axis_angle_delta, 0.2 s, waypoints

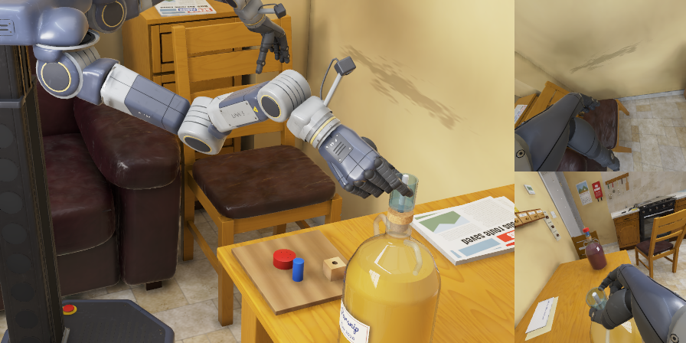R 680 -603 372, 79 10 -60, 12 -99 0, 22, tips 14 21 124, 14 72 125, 7 45 63, -10 43 56, -22 42 51. L 520 235 271, 3 -5 -100, -63 -77 2, 96, tips 15 12 123, 21 -106 124, 4 -106 125, -13 -107 122, -28 -104 102. Base. Camera 398 -1660 950, 4 88 -47, 100 -3 2

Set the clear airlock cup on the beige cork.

right position: -0.1 -0.1 -0.6; gripper: 0.7; thumb: 0.2 2.2 -0.6; index: 0.3 -2.1 -0.6; middle: 0.0 0.0 0.0; ring: 0.0 0.0 0.0; little: 0.0 0.0 0.0
left rotation: -0.33 -0.94 0.00 0.1
base: 0.0 0.0 0.0
